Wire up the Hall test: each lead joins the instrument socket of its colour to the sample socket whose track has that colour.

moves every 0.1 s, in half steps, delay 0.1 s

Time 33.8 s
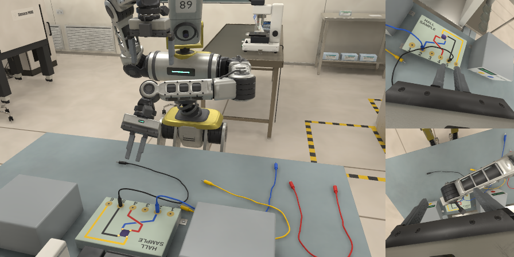C527 R467567491500600500597500476110e433532551 L453628451474578444404473507021e536587489

L609480482559464534503
L616502478560464530500
L613520481561462527505
L600546484562462520500
L584570487563462514504
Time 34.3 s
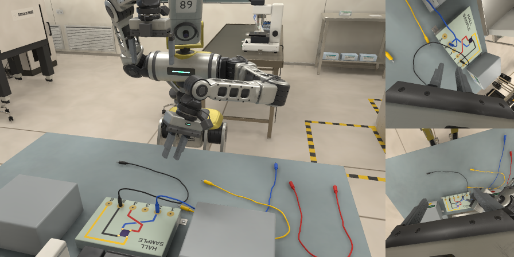C527 R467567491500600500597500476110e433532551 L483626446461590481422457454029e563593491

L566592493563462508500
L549604495562462504503
L529602493552468499500
L510590494540476497500
L493572492524486497500
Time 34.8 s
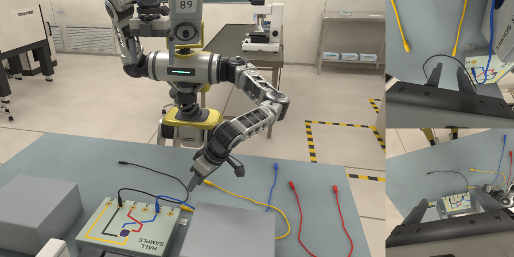C527 R467567491500600500597500476110e433532551 L497652444456588518447491416036e565605492

L486554491513492499500
L488532492504496499500
L493516495
hold
hold
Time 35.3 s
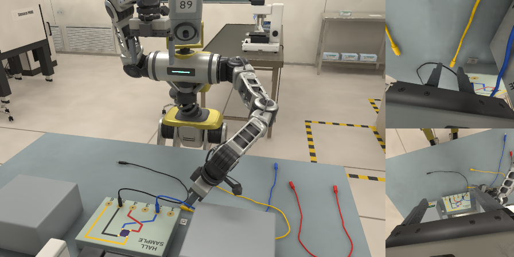C527 R467567491500600500597500476110e433532551 L494663442456587524451499413036e556611491

hold
L500500500
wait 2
L497506505500500500504
L496512511500500500513
L496522511
L496530511
